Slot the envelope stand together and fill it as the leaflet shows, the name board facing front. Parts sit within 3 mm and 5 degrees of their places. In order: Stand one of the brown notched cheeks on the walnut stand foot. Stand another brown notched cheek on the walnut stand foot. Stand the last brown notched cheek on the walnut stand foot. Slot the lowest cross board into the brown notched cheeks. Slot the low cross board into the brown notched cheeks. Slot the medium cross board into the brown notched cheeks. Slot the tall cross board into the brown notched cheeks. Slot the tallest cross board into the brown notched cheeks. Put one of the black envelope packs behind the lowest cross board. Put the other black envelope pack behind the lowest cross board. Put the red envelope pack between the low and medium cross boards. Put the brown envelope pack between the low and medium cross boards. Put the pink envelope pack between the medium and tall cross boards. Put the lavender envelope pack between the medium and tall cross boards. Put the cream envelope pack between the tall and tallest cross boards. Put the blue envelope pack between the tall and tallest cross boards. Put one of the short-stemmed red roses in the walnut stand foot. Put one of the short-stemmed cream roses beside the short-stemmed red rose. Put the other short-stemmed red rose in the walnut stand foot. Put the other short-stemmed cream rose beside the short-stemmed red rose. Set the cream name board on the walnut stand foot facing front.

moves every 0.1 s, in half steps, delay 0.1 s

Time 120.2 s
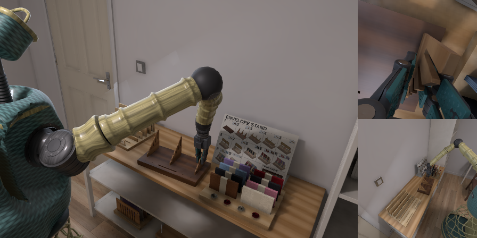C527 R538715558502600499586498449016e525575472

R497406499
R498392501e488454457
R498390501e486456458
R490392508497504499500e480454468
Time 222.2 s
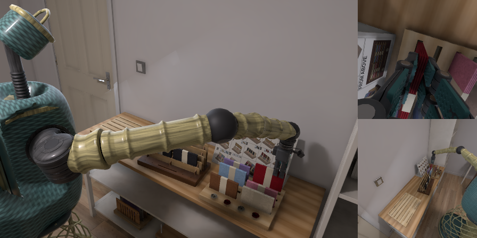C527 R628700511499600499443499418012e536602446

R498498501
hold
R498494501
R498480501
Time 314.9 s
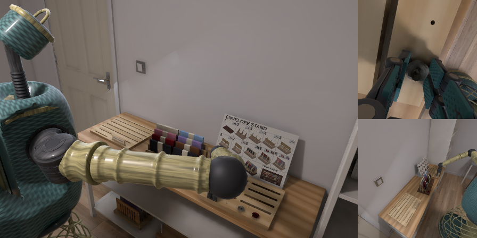C527 R550727501499600499443499418031e534615396

R500440500e493482483
R496424502e492480481
R485412515e493474488
R466414530
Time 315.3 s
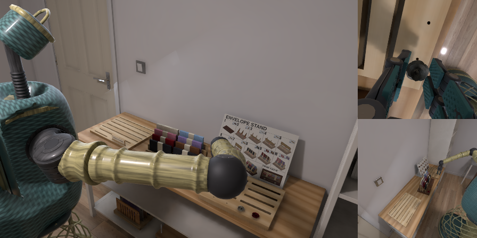C527 R550713501499600500443499418031e533611393

R442440548497498499500
R424468565498496501500e512478560
R415490569e514486568
R415500569e513484573
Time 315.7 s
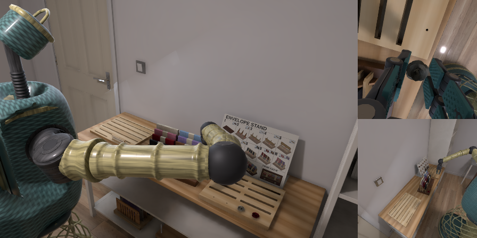C527 R537702513500600499444499417031e533605399

R413502570500498500500e512486580
R411500571e510490586
R412500573500496500500e508492589
R414500572e504492591
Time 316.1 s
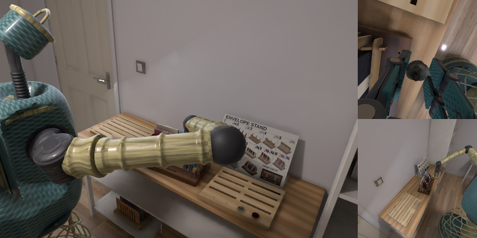C527 R518702528500600498445499416031e536602416

R413500570503498501500e500490591
R413500570503498501500e496490593
R413500570501498502500e492492598
R413500570e488496600
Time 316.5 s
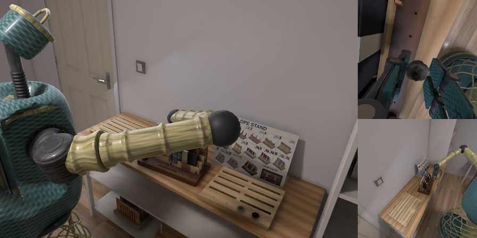C527 R500703543500600499447499415031e536599437

R413500570500498500500e486500599
R415500569500496500500e481498599
R417504568e478500597
R422510566503498501500e475504591
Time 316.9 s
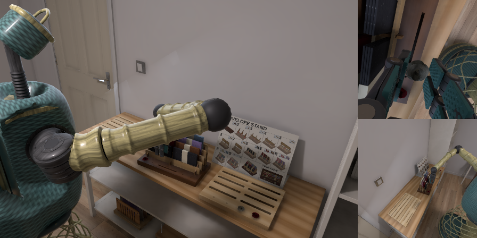C527 R482703558500600498449499414031e533599459

R440530549e478516576
R460544531e488526550
R482544512e495528528
R495532503500498500500e500520512
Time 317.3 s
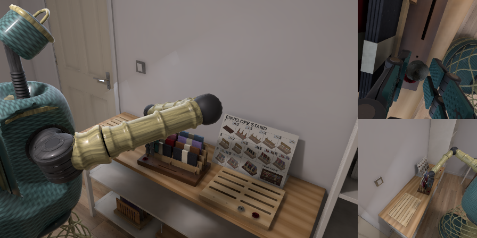C527 R470710568500600499449499414031e528602476

R500514500
R500504500
hold
hold
R500510500
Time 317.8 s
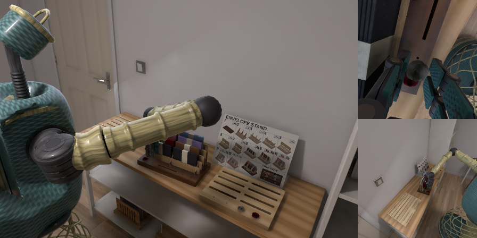C527 R470713568500600499450499414031e528604478

R500520500
R499526498
R499528498502502499500
R499526498
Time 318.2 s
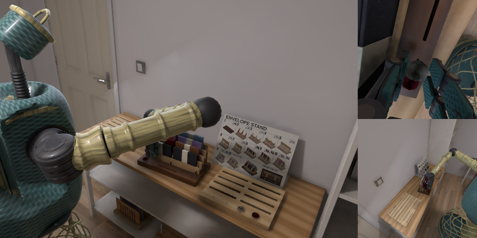C527 R470716568500600499450499413031e528606479

R499524498e505520497
R500520500e505520497
R500516500e500512504
R498506501
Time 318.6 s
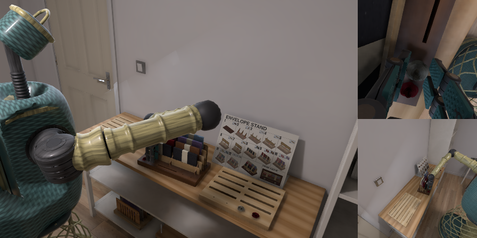C527 R470722568501600499449500414031e528610479

hold
hold
R500500500
R500502500
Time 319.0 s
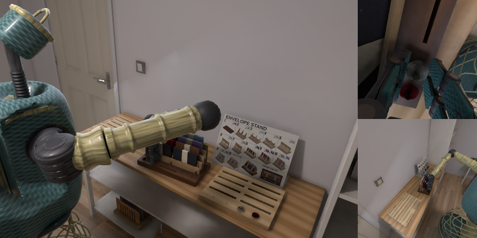C527 R470723568501600499449500414031e528610480

R500508500
R500516500
R500518500
R498514501
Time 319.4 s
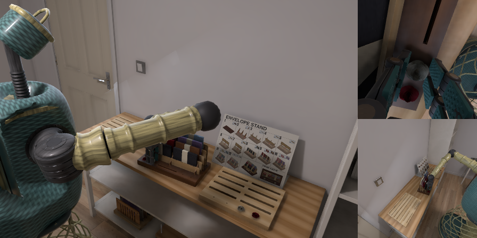C527 R470724568501600499449500414031e528611480

R498508501501500502500
hold
hold
R499504498500500500510
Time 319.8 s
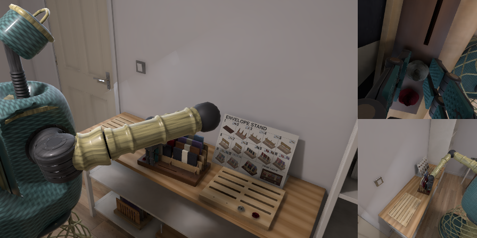C527 R470726568500600500449500414031e528612480

R499504498500500500509
hold
hold
hold
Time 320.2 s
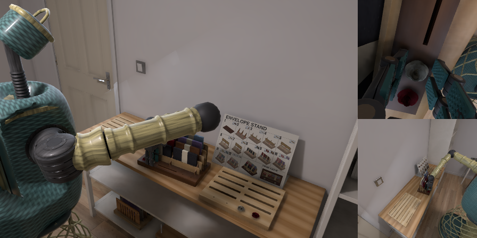C527 R470726567500600500449500414040e528612480

hold
R501484502
R501462502e501482490
R500430500e500466484
R499406498e499448478
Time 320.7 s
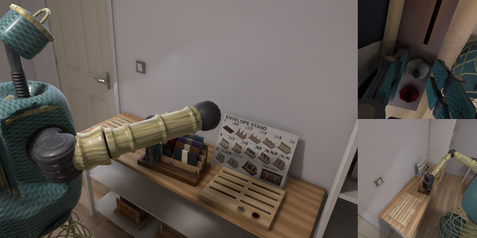C527 R470723568500600500449500414040e528610479

R500392500e496440477
R504392498e496438472
R521404484498508501500e503448455
R544422467498518501500e510460435
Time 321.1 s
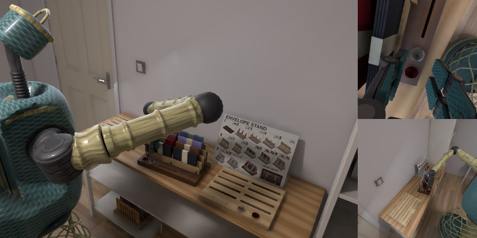C527 R470701567500600500449500414040e528597473

R565458448500526500500e518480417
R580492438500530500500e523498408
R587512434498532501500e522508406
R587516434500532500503e519512405
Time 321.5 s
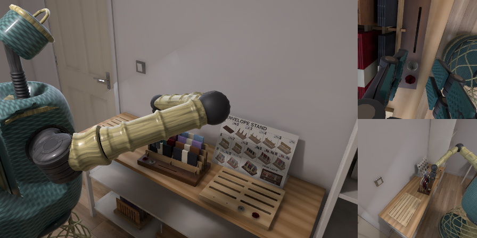C527 R483691557500600500435500424040e532592456

R584518433500532500500e515516407
R584518433500534500500e511514407
R586518432500534500500e506514410
R586516432499532498500e504516411
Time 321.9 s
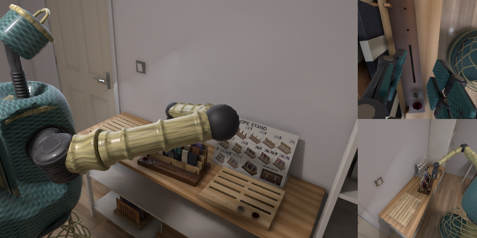C527 R502695543499600501418500442043e535595436

R586516432499532498500e501518415
R585516435500534500500e498516417
R587516434500534500500e494518423
R585516435499532498500e494522426
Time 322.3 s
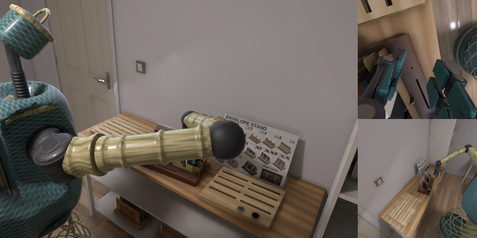C527 R520699528499600501407500464043e536599416

R584514436499532498500e492522431
R585516435500532500500
R584516433500532500500
R584516433501534497503e487518443
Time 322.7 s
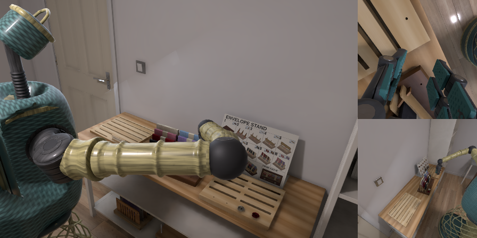C527 R539702514499600501401499488043e534604401

R585516435501534497500e487524443
R584516433500532500500e487518452
R586516432500532500500e488516457
R587514434499532498500e489516463
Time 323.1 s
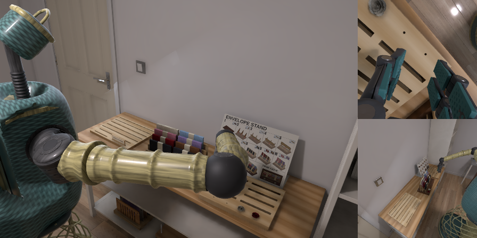C527 R557706499500600502401499513046e531608388

R584516433499532498500e490514469
R585516435499534498500e490518469
R585516435499534498500e492514477
R582516437502532499500e493514479
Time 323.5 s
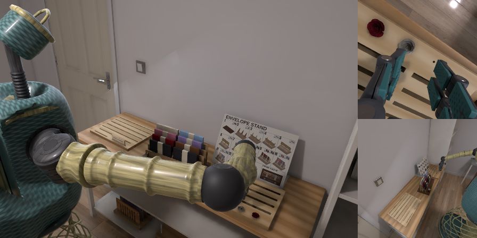C527 R576710484500600502407499537046e529612381

R572520445502528499500
R556526453499522498500
R532528476499512498500
R512524493
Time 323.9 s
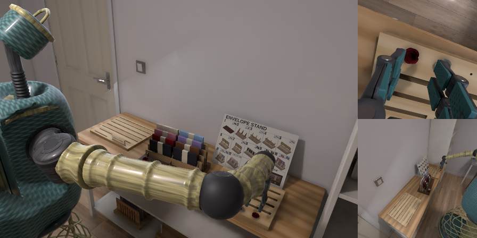C527 R591715472500600503417499555046e528614378

R500514500499502498500
hold
hold
hold
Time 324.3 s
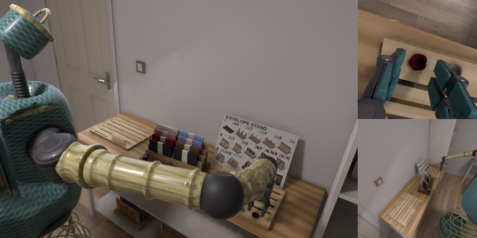C527 R593718471501600502418499557046e528615379

hold
hold
hold
R496498502
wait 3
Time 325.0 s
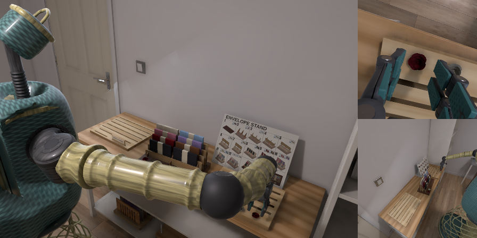C527 R593718471501600502418500557046e528615379

R498510501
R496522502
R497534504500498500500
R499538503
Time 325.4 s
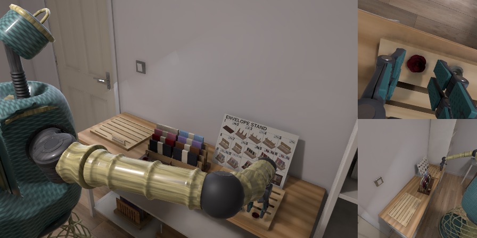C527 R593721471501600502418500557046e529615380

R498532501
R498520501e501510502
Re500508500
R498502501
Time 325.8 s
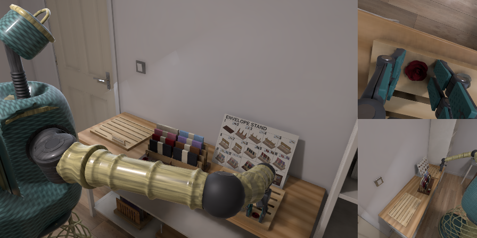C527 R593728471501600502418500557046e530617382

hold
hold
R498498501502500499489
hold
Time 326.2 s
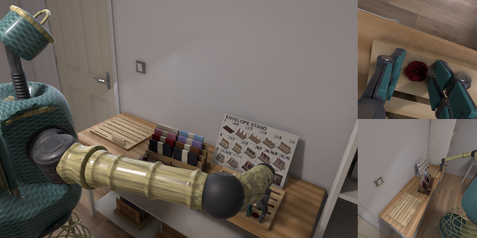C527 R593728471501600502418500557046e530618382

R498500501500500500500
hold
R499500503500500500496
hold
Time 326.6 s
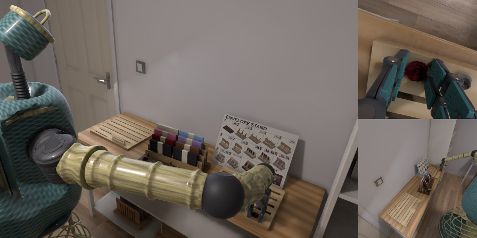C527 R593728471502600502418500557034e529618382

hold
R498500501
R498500501500500500493
hold
hold
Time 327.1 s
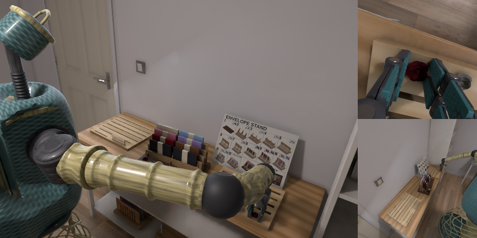C527 R593727471502600502418500557032e530617382

hold
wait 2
R498482501
R498462501
R498438501
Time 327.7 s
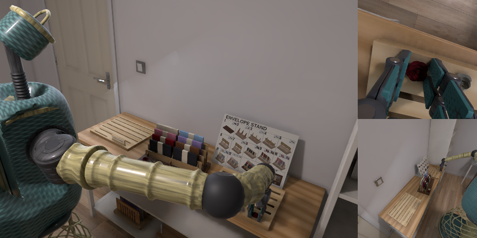C527 R593727471501600502418500557031e529617382

R493424504e491486480
R479416520
R460422535
R439446556500498500500
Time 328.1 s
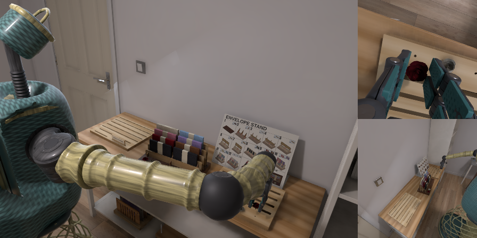C527 R591711473502600503418500557031e527613377

R424474569
R418492575498498501500e512488534
R418496575498496501500e513492536
R416498576
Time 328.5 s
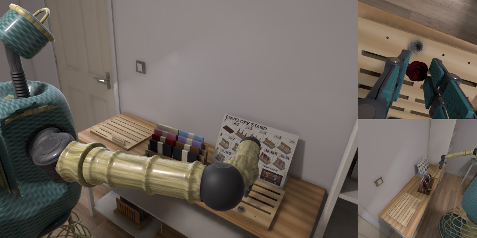C527 R576704486502600502417501556031e528609381

R416498576501498502500
R415496578501498502500e515486553
R418496579501496502500e516488558
R419498576e515486560
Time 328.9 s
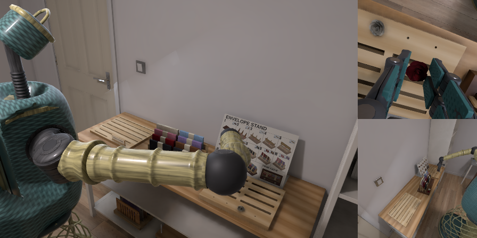C527 R558703503502600502416501554031e532606392

R418498575501498502500e513484566
R416496576500498500500e513486573
R416496576500496500500e511486578
R418500575e509488579
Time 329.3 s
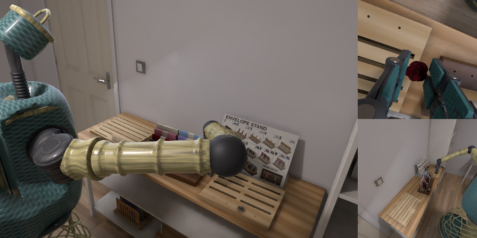C527 R541703519502600502415501552031e535602407

R424506569e507492576
R442526552501498502500e506504565
R461544533e505512547
R481544515e504518525
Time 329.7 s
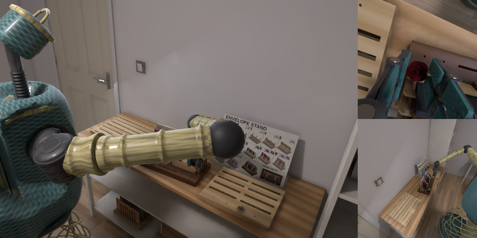C527 R526705534502600502414501551031e536601423

R494532506e503516514
R500516500
hold
hold
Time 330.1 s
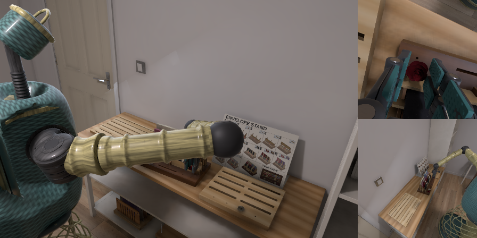C527 R523712536501600502414500551031e537604427

R498508501
R498518501
R498526501
R500528500
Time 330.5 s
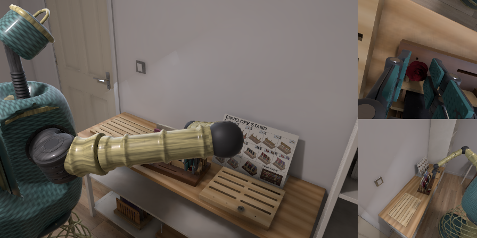C527 R523714536501600502414500551031e537604428

R500528500501500497500e503516505
R498524501
R498520501
R498514501
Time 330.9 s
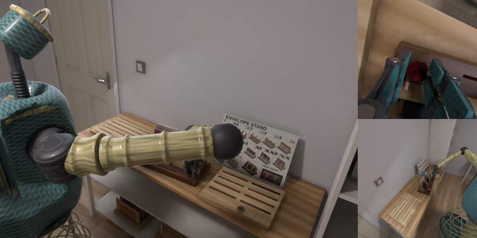C527 R523720536502600502414501551031e538607430

R498508501
hold
hold
R498508501
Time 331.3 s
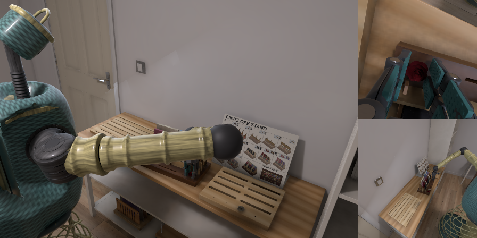C527 R523722536503600502414501551031e538608431

R498516501
R498518501
R498514501
R498508501
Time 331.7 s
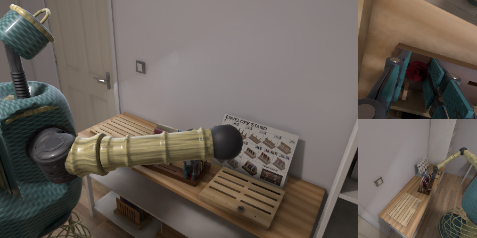C527 R523725536503600502414501551031e538609431

hold
hold
R498500501500500500510
R498500501500500500508
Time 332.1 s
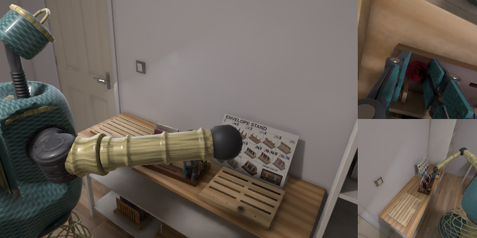C527 R523726536503600502414501551032e538609432

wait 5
R500500500
hold
R502500499
hold
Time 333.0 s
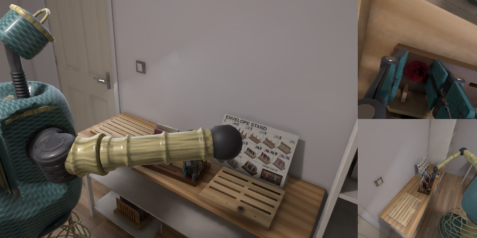C527 R523726536503600502414501551040e538609432

hold
hold
R498484501e500500488
R500464500
R500434500500498500500
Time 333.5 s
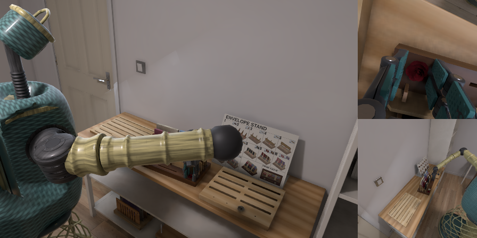C527 R523725536503600502414501551040e538610431

R503412496500496500500e493458474
R515414482500486500500e492466456
R533432468498474501503e493478442
R543462458498468501500e494492444
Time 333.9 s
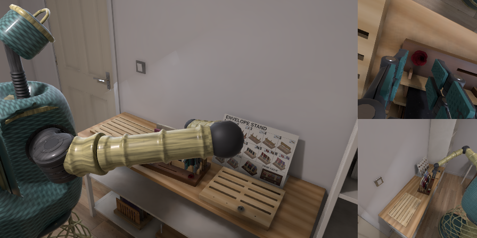C527 R525709534503600503411501546040e537602424

R548488455497464499500e495500446
R548502453497462499500e495508450
R548506453498462501500e495514450
R549508453500462500500e495514453
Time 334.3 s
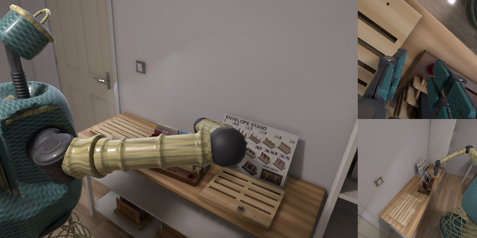C527 R535704525501600502402501522043e536602412

R549510453499464498500e495516457
R548510453499464498500e494516455
R548510453499462498503
R546508454499462498500
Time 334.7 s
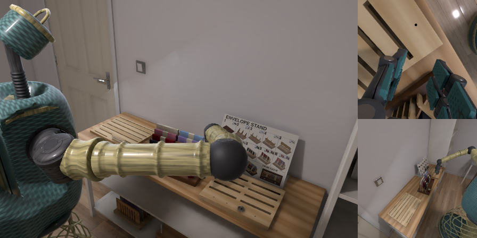C527 R545707514500600502400501494043e534605402

R546506454497464499500
R548508453497464499500e492514465
R548508453499462498500e491516464
R548508453499462498500e492512468
